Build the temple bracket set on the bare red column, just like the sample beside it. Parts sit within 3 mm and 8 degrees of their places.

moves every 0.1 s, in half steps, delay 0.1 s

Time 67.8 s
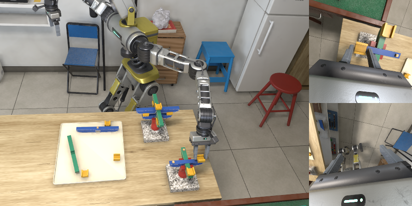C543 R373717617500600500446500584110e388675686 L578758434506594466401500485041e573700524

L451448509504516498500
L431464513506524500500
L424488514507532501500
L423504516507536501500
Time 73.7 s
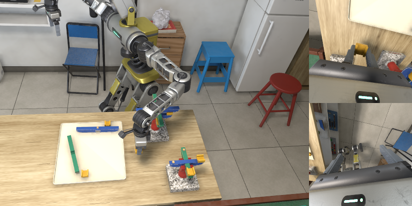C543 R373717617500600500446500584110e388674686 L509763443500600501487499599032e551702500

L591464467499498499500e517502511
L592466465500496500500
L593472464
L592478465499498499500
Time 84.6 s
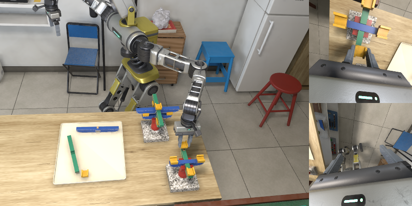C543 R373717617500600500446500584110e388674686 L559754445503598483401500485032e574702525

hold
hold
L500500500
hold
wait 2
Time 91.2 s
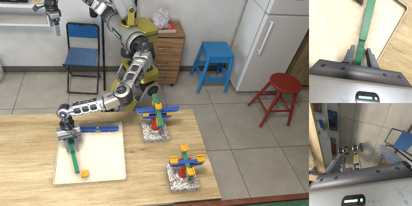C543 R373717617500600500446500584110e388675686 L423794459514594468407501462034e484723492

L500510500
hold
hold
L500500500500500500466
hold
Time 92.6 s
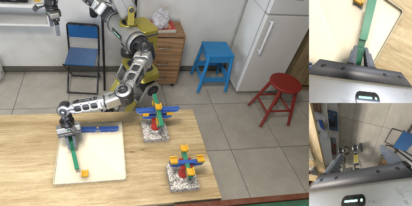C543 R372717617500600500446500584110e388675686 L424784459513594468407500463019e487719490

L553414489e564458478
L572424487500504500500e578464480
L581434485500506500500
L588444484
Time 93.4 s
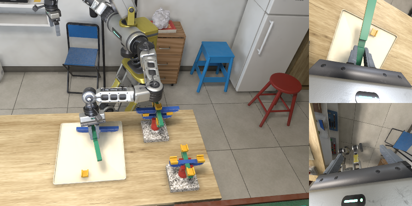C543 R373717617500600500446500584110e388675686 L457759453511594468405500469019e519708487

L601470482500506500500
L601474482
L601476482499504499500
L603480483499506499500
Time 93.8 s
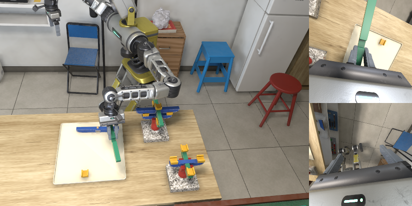C543 R373717617500600500446500584110e388675686 L479752449510594467404500472019e539704492

L603482483501506499500
L604482482501504499500
L603484480500504500500e561498548
L604486482500504500500
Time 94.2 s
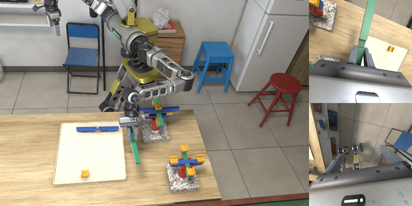C543 R373717617500600500446500584110e388675686 L501748445509594467403501476019e555701502

L604488482500504500500
L604490482499504499500
L604492482499506499500
L604494482
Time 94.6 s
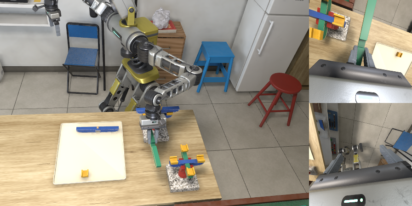C543 R373717617500600500446500584110e388675686 L524746441507594466402500480019e566701513

L605498483500504500500e527508539
L605500483500506500500
L603502483
L594508483499502499500
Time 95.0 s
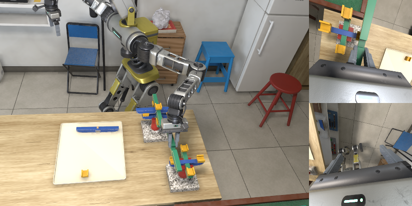C543 R373717617500600500446500584110e388675686 L547746437506594466401500484019e572702521

L579514485499502499500
L552518491
L522520496
L506514497
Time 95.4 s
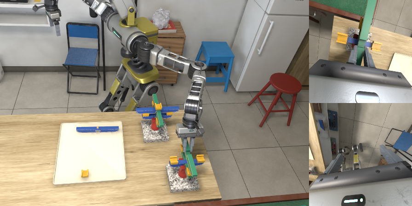C543 R373717617500600500446500584110e388675686 L561749435506594466401500485019e573702524

hold
hold
L499500501
hold
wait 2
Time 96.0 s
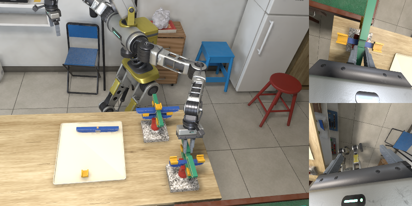C543 R373717617500600500446500584110e388675686 L562751435506594466401501485019e573703524

L501504501
L501510501501500499500
L500512500
L500510500
L500508500
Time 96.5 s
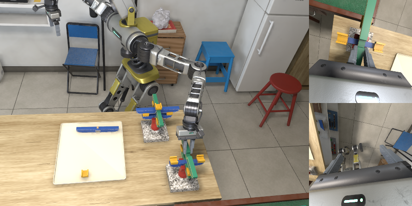C543 R373717617500600500446500584110e388675686 L562752435507594466401501485019e573703524

L500508500
L500510500
L500510500
hold
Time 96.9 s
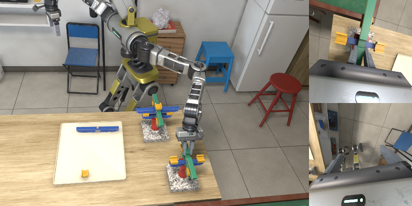C543 R373717617500600500446500584110e388675686 L562754435507594466401501485019e573703524

hold
hold
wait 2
L500500500500500500510
L500500500500500500509
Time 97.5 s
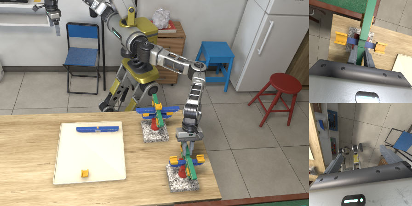C543 R373717617500600500446500584110e388675686 L562755435507594466401501485019e573703524

hold
hold
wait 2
L500482500
L499462501
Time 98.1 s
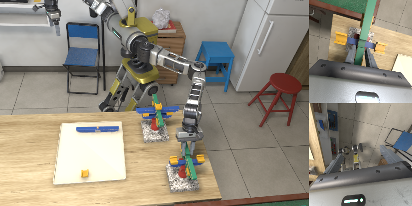C543 R373717617500600500446500584110e388675686 L562755435507594466401501484028e573703524

L486440509500502500500
L469426515500506500500e500490500
L440440529503516500500e501498501
L415468542506528500500
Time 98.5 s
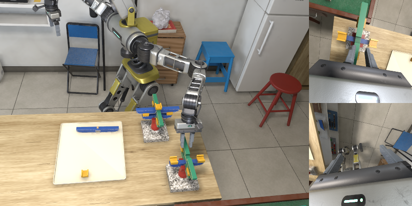C543 R373717617500600500446500584110e388675686 L557741437505594466401501488028e573701525

L404492548508534500500
L403508549510536501506
L403518549510538501500
L406522549510538498500
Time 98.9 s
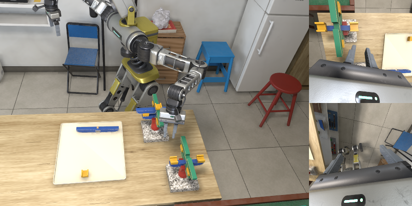C543 R373717617500600500446500584110e388674686 L537740448497596471401501513034e574701525

L406526549510538498500
L406528549510538498500e486506477
L410532548507538498500e483506474
L410534548508536497500e479502467
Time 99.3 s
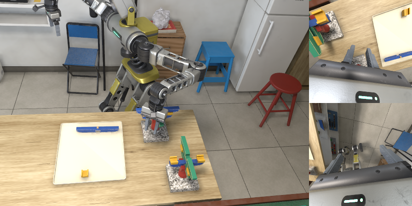C543 R373717617500600500446500584110e388674686 L516746458492598479409502541034e572701521

L410534548508536497500e470500459
L411534546508538497500e467502456
L413538547507538495500e460504452
L411538546507538495500e453504448
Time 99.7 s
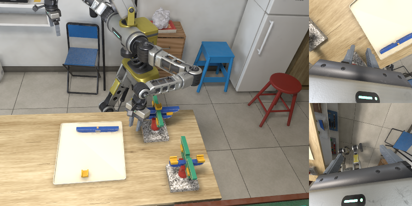C543 R373717617500600500446500584110e388675686 L497753469491599487424501565034e566701513

L414540546507538495500
L416542545505536494500
L416542545504536493500
L416542545505538494500
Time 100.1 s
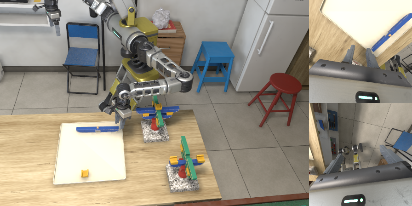C543 R373717617500600500446500584110e388675686 L478763479493600494445501584034e554702501

L418544544505538494500
L418548544503536494500
L418550544503536494500
L418550542503534494500
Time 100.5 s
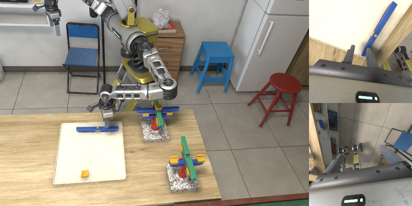C543 R373717617500600500446500584110e388675686 L460773489497600499471500596034e536706491

L424552539501526496500e404520480
L435552535500518497500e415522489
L458544522e446520497
L482536511500502500500
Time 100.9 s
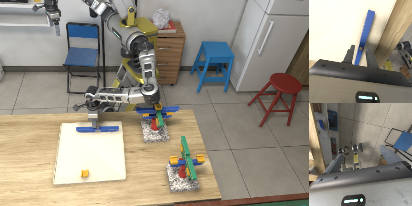C543 R372717617500600500446500584110e388675686 L445784497501600500488500599034e516712486

L496520502
L499506499
hold
hold
hold
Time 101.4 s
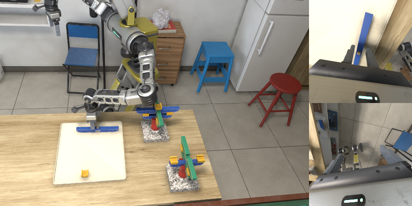C543 R373717617500600500446500584110e388675686 L443788497500600500488500599034e512714486

L501510501
L503524500
L501532499
L500534500
L500528500
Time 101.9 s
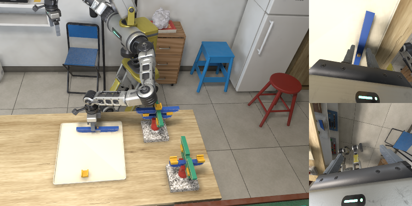C543 R373717617500600500446500584110e388675686 L444792497500600500488500599034e512715487

L500520500
hold
L500502500
L500500500500500500466
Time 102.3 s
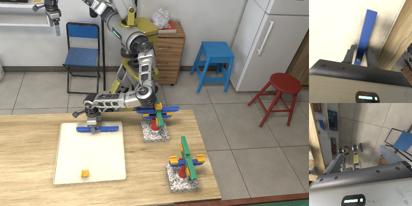C543 R373717617500600500446500584110e388675686 L444796497500600500488500599034e511717487

hold
hold
hold
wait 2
L500484500
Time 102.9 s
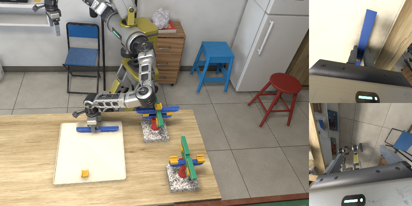C543 R373717617500600500446500584110e388675686 L444796497500600500488500599019e511717487

L501462499
L505434494
L512416484
L524408471
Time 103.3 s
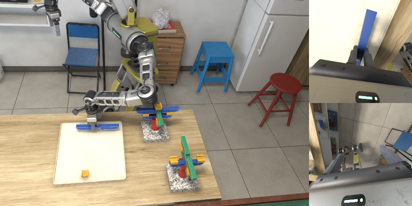C543 R373717617500600500446500584110e388675686 L444788497500600500488500599019e513714487

L537408460
L549416450
L556424442
L563434438501498499500
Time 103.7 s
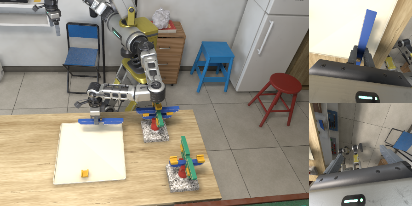C543 R373717617500600500446500584110e388675686 L452769488500600500488500599019e523708487

L570442436
L574448435
L579454434
L582460437
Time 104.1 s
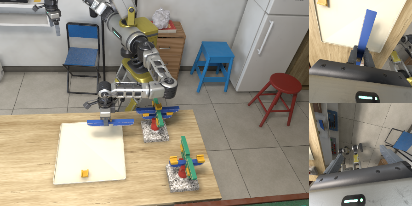C543 R373717617500600500446500584110e388675686 L466756474500600501488499599019e536704491

L585464437
L587468438
L588472440499498499500
L591476442
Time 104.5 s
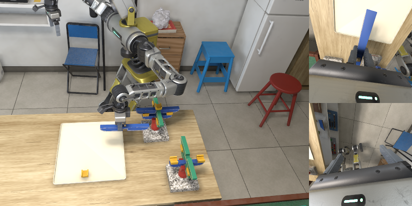C543 R373717617500600500446500584110e388675686 L485748461500600501488499599019e546703496

L595478444e530502517
L598480446e525504515
L598484449e520504513
L599488452e515502511
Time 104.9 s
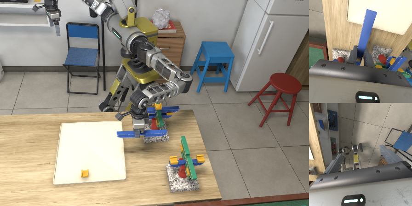C543 R373717617500600500446500584110e388675686 L505743448500600500487500599019e553703500

L601490455
L602492458
L603498459500498500500
L605502463
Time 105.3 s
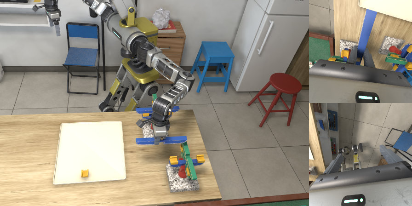C543 R373717617500600500446500584110e388675686 L527740438501600501487500599019e555703502

L603506465
L594514472
L578522480
L550526487
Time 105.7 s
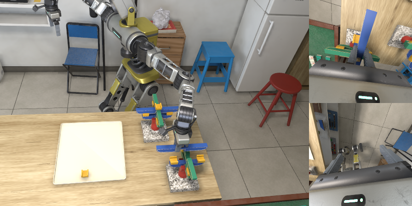C543 R373717617500600500446500584110e388675686 L550742431500600501486499599019e554702501

L522526493
L507516498
hold
hold
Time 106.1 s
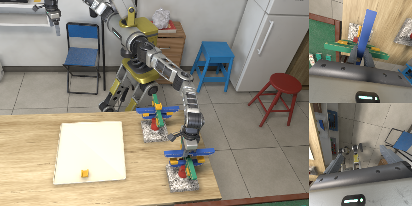C543 R373717617500600500446500584110e388675686 L557747430500600501486499599019e553702501

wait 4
L497500500
hold
hold
hold
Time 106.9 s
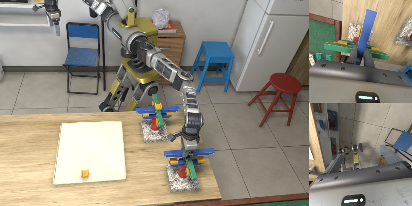C543 R373717617500600500446500584110e388675686 L556747430500600501486500599019e553702501

L500502500
L501508499499500499500
L503514500
L500516500
L499516501
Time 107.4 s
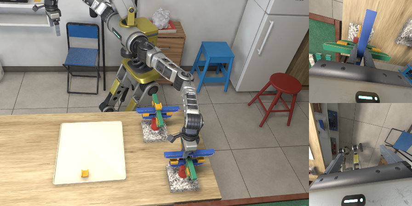C543 R373717617500600500446500584110e388675686 L557749430501600500486500599019e554703501

L499516501
L500514500
L500510500
L500512500
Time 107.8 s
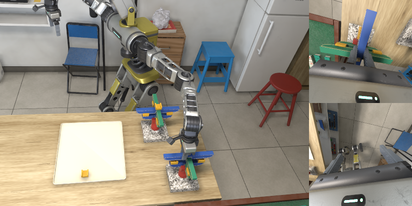C543 R373717617500600500446500584110e388675686 L556753430501600500486500599019e554703502

L500516500
L500514500
hold
L500502500
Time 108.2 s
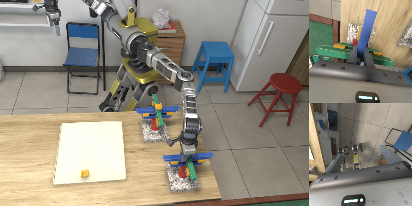C543 R373717617500600500446500584110e388675686 L557756430501600500486500599019e555703502

L500500500500498500500
hold
hold
hold
L499500499500500500510
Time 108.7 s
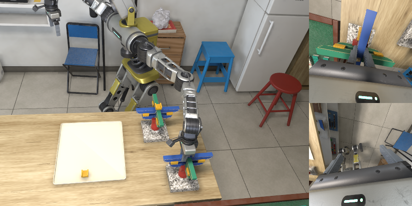C543 R373717617500600500446500584110e388675686 L557756430501600500485500599019e555703502

L499500499500500500509
L500500500
hold
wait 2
L500484500
